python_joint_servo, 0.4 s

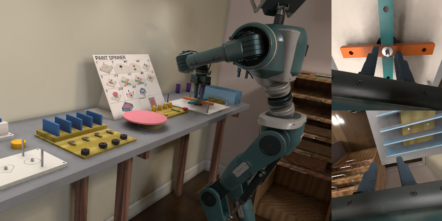R joints 90 98 -85 133 -86 94 -55, 284 -382 179, 0 0 -100, 100 0 0, 38. L joints 70 -2 -85 79 -110 91 -25, 411 -96 57, -1 -1 -100, -97 26 0, 32. Torso joints 391. Base. Camera -350 1370 389, 53 -81 -25, -81 -57 10
right.servo_j([1.568, 1.704, -1.482, 2.320, -1.509, 1.635, -0.958])
right.gripper.move(0.038)
left.servo_j([1.228, -0.036, -1.483, 1.381, -1.920, 1.594, -0.435])
left.gripper.move(0.032)
torso.move(0.391)
base.move(0.000, 0.000, 0.000)

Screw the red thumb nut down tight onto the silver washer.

right.servo_j([1.548, 1.592, -1.496, 2.364, -1.530, 1.608, -0.892])
left.servo_j([1.275, 0.115, -1.391, 1.623, -1.852, 1.718, -0.371])
